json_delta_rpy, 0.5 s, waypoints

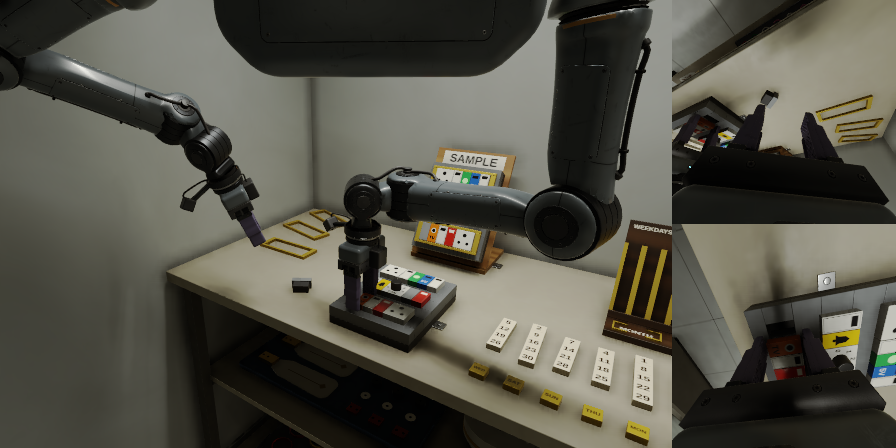R 213 20 55, 0 0 -100, 87 -50 0, 51. L 305 256 147, 26 -30 -92, 90 42 11, 52. Base. Camera -560 -12 500, 93 10 -35, 10 -99 -1

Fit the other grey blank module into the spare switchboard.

{"right": {"position": {"x": -0.2, "y": 0.1, "z": 9.9}, "rotation": {"roll": 0.2, "pitch": -0.5, "yaw": -0.3}, "grip": 0.58}, "left": {"position": {"x": -0.8, "y": -7.3, "z": -5.3}, "rotation": {"roll": -0.5, "pitch": 0.0, "yaw": 5.0}, "grip": 0.58}, "base": {"forward": -0.1, "left": -0.1, "turn_left": 0.0}}
